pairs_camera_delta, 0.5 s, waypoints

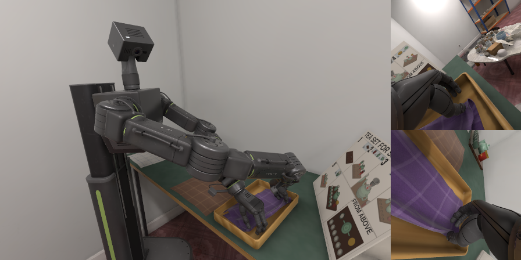R 337 263 694, 43 88 22, -25 -12 96, 19, tips 12 24 104, 21 55 106, 5 55 106, -9 33 56, -18 32 50. L 184 309 566, 20 97 11, -62 4 78, 21, tips 12 -21 105, 20 -55 105, 5 -55 106, -8 -34 56, -18 -33 50. Base. Camera 483, -6 -96 -27

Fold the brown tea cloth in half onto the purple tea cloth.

R: position x=+0 y=-30 z=-10 rotation rx=-0.1 ry=+0.0 rz=+0.0 grip=-1 thumb thumb_x=+0 thumb_y=+0 thumb_z=+0 index index_x=-1 index_y=-1 index_z=+0 middle middle_x=+0 middle_y=+0 middle_z=+0 ring ring_x=+0 ring_y=+0 ring_z=+0 little little_x=+0 little_y=+0 little_z=+0 | L: position x=+0 y=-30 z=-11 rotation rx=+0.0 ry=+0.0 rz=-0.1 grip=-1 thumb thumb_x=+1 thumb_y=-2 thumb_z=+0 index index_x=+0 index_y=+0 index_z=+0 middle middle_x=+0 middle_y=+0 middle_z=+0 ring ring_x=+0 ring_y=+0 ring_z=+0 little little_x=+1 little_y=+0 little_z=-1 | base forward=+0 left=+0 turn_left=+0.0
